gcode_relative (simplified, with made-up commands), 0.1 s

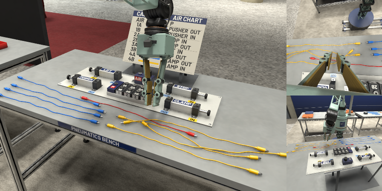R 842 -456 118, -37 -13 -92, 13 97 -19, 21. Camera 128 -725 567, 80 34 -49, 41 -91 3

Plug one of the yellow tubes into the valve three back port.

G91 G1 X-0.3 Y4.5 Z-1.2 A1.5 B0.1 C-3.8 S21.2
